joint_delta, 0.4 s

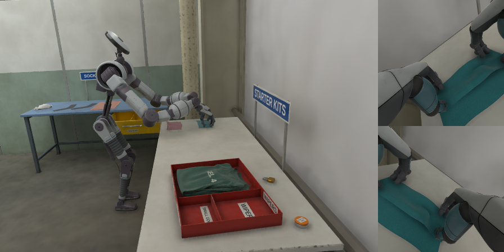R joints 59 20 -43 83 21 -69 32, 834 -74 822, 0 0 -100, 99 12 0, 38, tips 21 29 153, 30 87 154, 6 87 154. L joints 56 23 -39 85 23 -69 29, 831 127 822, 0 0 -100, -100 9 0, 32, tips 21 -32 153, 30 -84 154, 6 -84 154. Torso joints 509. Base. Camera 641 -2422 1539, 1 96 -29, 100 -2 -4

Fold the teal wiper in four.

R500499500498499502500503t501496500i500502500m499502500 L501499500498499501500503t501503500i500499500m500498501
